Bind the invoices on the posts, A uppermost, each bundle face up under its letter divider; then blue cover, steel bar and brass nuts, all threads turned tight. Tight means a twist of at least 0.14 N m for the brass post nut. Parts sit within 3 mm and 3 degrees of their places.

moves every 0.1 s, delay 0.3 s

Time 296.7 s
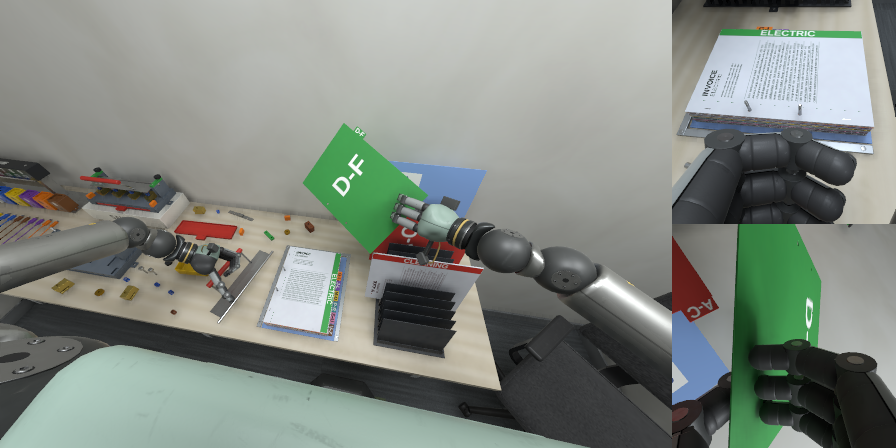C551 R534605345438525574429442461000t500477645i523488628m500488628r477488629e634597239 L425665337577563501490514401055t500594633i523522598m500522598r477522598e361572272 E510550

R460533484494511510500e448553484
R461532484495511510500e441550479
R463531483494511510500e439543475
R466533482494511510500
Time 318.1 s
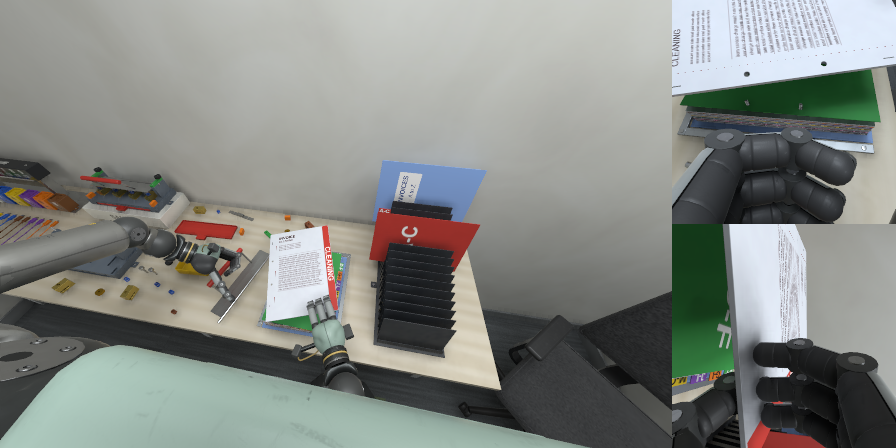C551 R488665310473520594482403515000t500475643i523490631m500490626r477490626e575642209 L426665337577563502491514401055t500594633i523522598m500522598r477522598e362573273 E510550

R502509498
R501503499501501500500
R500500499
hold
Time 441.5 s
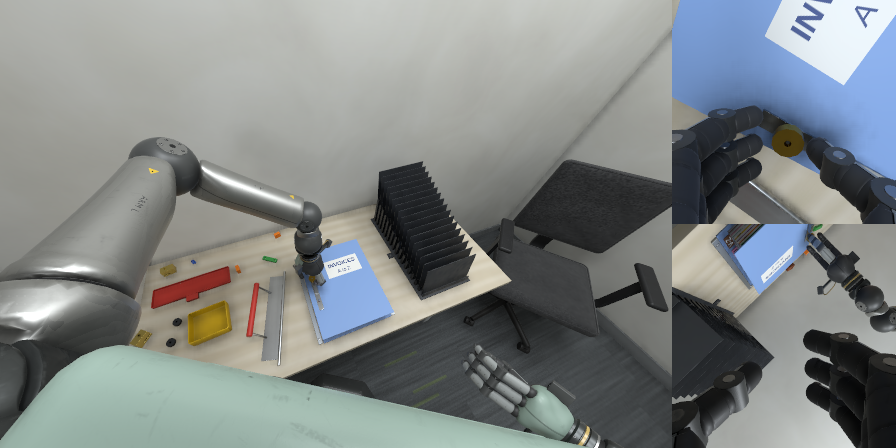C551 R576645272444526579429436471032t500474645i523523647m500524647r477524646e643555210 L478684339495600504572506431034t500528645i523475647m500476647r477476647e425565329 E510550

L498500500501448500500
L499499500501448500500
L499499500501449500500e494509497
L499500499501448499500
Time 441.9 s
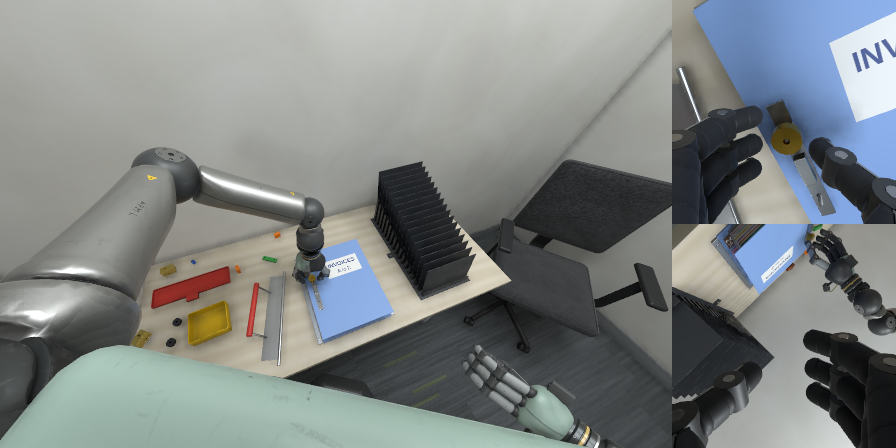C551 R576645272444526579429436471032t500474645i523523647m500524647r477524646e643555210 L478683340494600500600507494034t500528645i523475647m500476647r477476647e423570329 E510550

L498500499500448500500
L498500499500448500500
L499500499501449500500
L499500498501448500500e491509495
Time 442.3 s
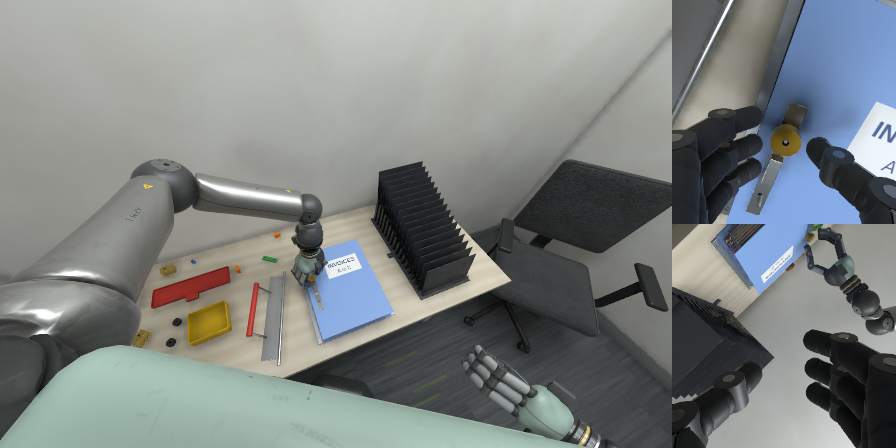C551 R576645272444526579429436471032t500474645i523523647m500524647r477524646e643555210 L478683340495600496574506567032t500526645i523475647m500476647r477476647e420575327 E510550

L499499498501449500500
L499499499501449500500
L499499499500448499500
L499499499500448499500
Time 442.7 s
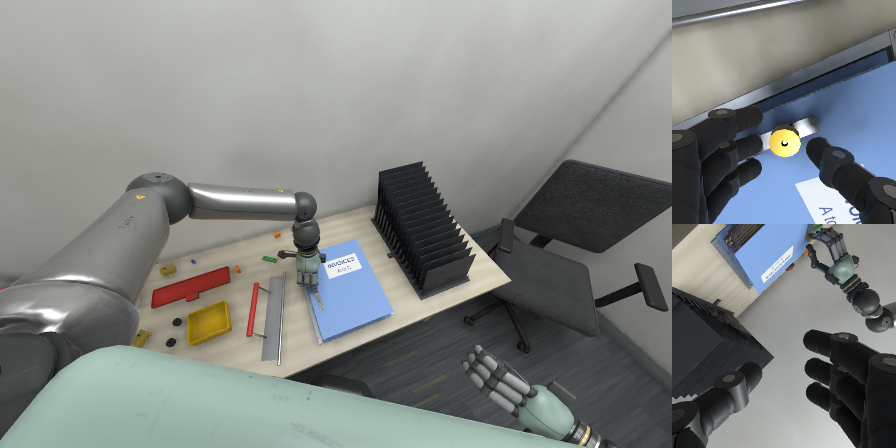C551 R576645272444526579429436471032t500474645i523523647m500524647r477524646e643555210 L478683339499600494504506600032t500526645i523475647m500476647r477476647e416579325 E510550

L499500498501449500500
L499500498501448500500e495508495
L500499498500448500500
L500499499500448500500
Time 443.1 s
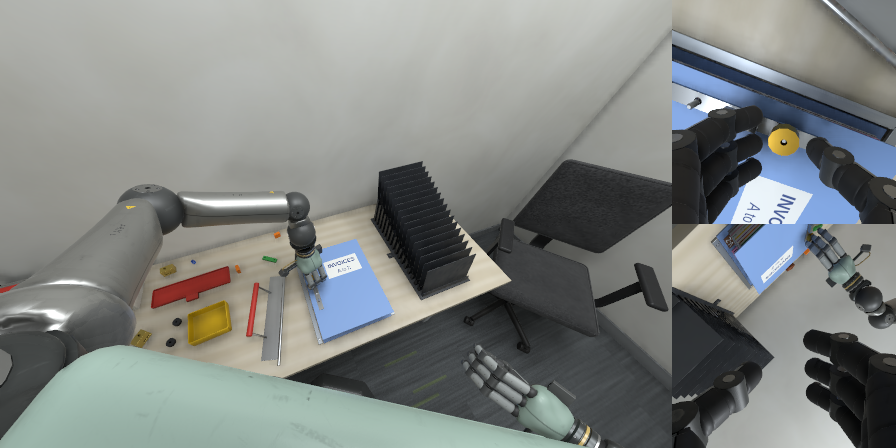C551 R576645272444526579429436471032t500474645i523523647m500524647r477524646e643555210 L478683340504600495433506574032t500526645i523475647m500476647r477476647e411584321 E510550

L499500498500448500500e498503498
L499500499501448500500e500498501
L500499500501448500500
L500499499501448500500e503499502
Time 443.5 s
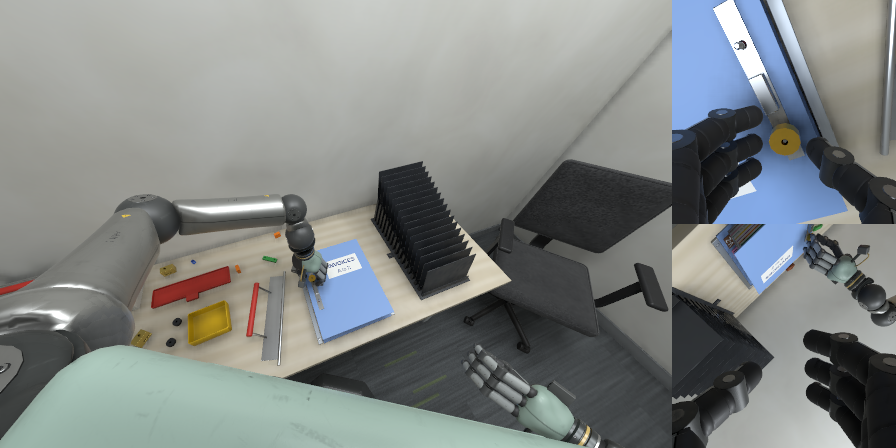C551 R576645272444526579429436471032t500474645i523523647m500524647r477524646e643555210 L478683339506600499400506504032t500526645i523475647m500476647r477476647e408588319 E510550

L499499499501448500500e505495504
L500499500501451500500e507494505
L500500499500470500500
hold
